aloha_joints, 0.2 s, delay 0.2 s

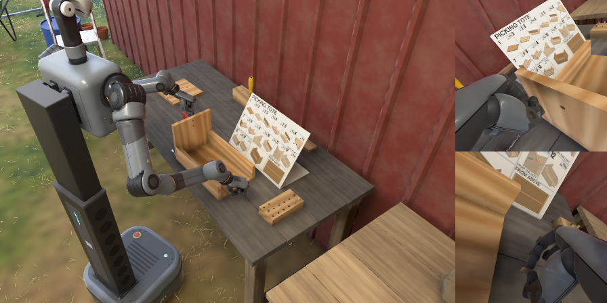R joints -30 32 -8 96 -9 -39 65, 349 -476 817, 0 0 -100, 78 -63 0, 0, tips 17 36 107, 24 53 109, 6 45 65, -13 42 58. L joints 25 22 -44 97 40 -59 11, 525 -37 969, -17 -18 -97, -73 69 0, 0, tips 37 -63 102, 25 -43 65, 6 -40 65, -13 -37 60. Torso joints 837. Base. Camera -566 -1130 2048, 60 46 -66, 60 -80 -1
[0.430, 0.382, -0.773, 1.696, 0.706, -1.030, 0.194, 0.00, 0.037, -0.063, 0.102, 0.025, -0.043, 0.065, 0.006, -0.040, 0.065, -0.013, -0.037, 0.060, -0.517, 0.563, -0.131, 1.670, -0.149, -0.678, 1.133, 0.00, 0.017, 0.036, 0.107, 0.024, 0.053, 0.109, 0.006, 0.045, 0.065, -0.013, 0.042, 0.058, 0.837, 0.000, 0.000, 0.000]

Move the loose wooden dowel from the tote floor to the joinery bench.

[0.430, 0.382, -0.773, 1.696, 0.706, -1.030, 0.194, 0.00, 0.038, -0.064, 0.101, 0.025, -0.042, 0.065, 0.006, -0.040, 0.065, -0.013, -0.037, 0.059, -0.492, 0.511, -0.121, 1.542, -0.209, -0.592, 1.153, 0.01, 0.018, 0.039, 0.105, 0.024, 0.048, 0.106, 0.006, 0.045, 0.065, -0.013, 0.042, 0.058, 0.837, 0.000, 0.000, 0.000]
